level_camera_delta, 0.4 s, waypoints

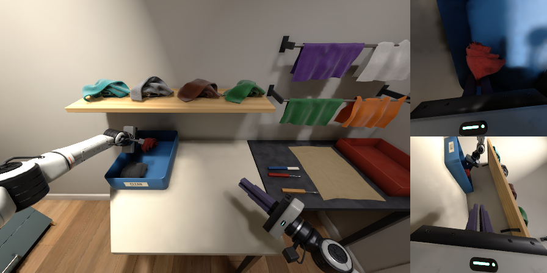R 139 433 284, -63 0 78, 30 -92 24, 7. L -369 523 623, 1 70 72, -1 72 -70, 10. Base. Head 0 38. Camera 577, 0 61 79, 100 0 0

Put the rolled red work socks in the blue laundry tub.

R500500500500500500502 L500512496500500500497
